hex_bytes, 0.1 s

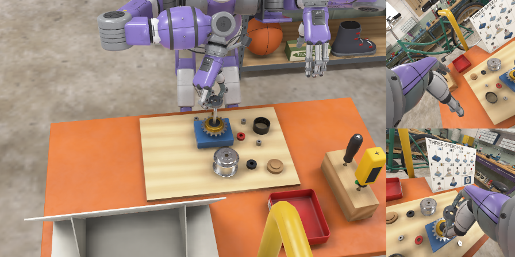R 87 959 941, 23 95 -20, -64 -1 -77, 24, tips 16 20 107, 17 73 107, 6 45 63, -10 42 56. L 320 816 979, 0 100 0, -10 0 99, 96, tips 15 12 123, 21 -106 124, 4 -106 125, -13 -107 122. Camera 1119, 2 75 66, 100 -2 0

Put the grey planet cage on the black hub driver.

7FC7FB812800800800E88800800800800800800800800800800800800800800800800800800000800800800800800800800800800800800800
